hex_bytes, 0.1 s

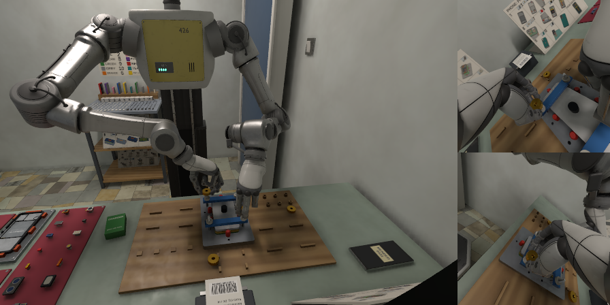R -74 452 620, -1 100 1, 98 0 18, 21, tips 16 33 134, 26 69 135, 7 71 134, -12 47 60. L 48 449 525, -2 100 -1, 20 1 98, 21, tips 15 -30 134, 26 -67 136, 7 -68 135, -11 -47 60. Base. Camera 544, 0 45 89, 100 -1 0

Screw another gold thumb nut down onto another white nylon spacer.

7F8803820800800800F05800800800800800800800800800800800800800800800800800800F13800800800800800800800800800800800800800800800
